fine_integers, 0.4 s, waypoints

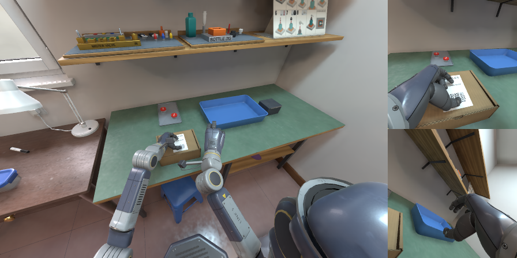R 484 -218 196, 70 -44 -56, 54 -19 82, 49, tips 15 14 124, 24 79 126, 7 79 125, -10 40 66, -22 39 60. L 560 -67 97, 19 -66 -73, -98 -8 -18, 26, tips 16 -18 125, 15 -76 125, 6 -43 74, -10 -40 66, -21 -39 60. Base. Head -16 44. Camera 111 -23 625, 69 -20 -69, -28 -96 0
48415,-21841,19609,18650,11922,4983,4945,1464,1449,12427,2397,7900,12561,660,7889,12526,-1018,4010,6598,-2169,3866,5984,55952,-6667,9691,18696,-18429,9059,2619,1573,-1832,12476,1532,-7554,12527,633,-4349,7427,-980,-4023,6599,-2091,-3943,5963,0,0,0,-2819,7669

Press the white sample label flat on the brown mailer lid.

48443,-21833,19579,18656,11929,4981,4955,1474,1377,12422,2394,7906,12558,657,7895,12522,-1017,3993,6557,-2148,3868,5997,55838,-6599,9356,18700,-18432,9011,2780,1308,-1629,12442,1533,-7563,12527,632,-4349,7455,-934,-4026,6607,-2065,-3944,5972,10,-14,1,-2816,7669
